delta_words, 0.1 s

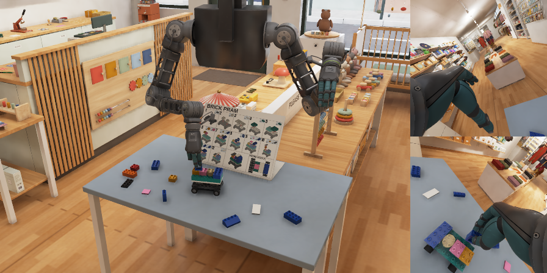R -46 803 1465, 6 98 17, -7 17 -98, 10, tips 15 32 124, 24 56 126, 8 58 125, -10 41 56. L 400 492 1308, -11 94 -32, 28 34 90, 96, tips 15 12 123, 21 -106 124, 4 -106 125, -13 -107 122. Base. Camera 959, -1 42 91, 100 2 0

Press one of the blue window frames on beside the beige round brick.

R right 33 down 2 near 4 tipaway 2 cw 6 close 10t504528489i497486494m498486493r500502499 L right 0
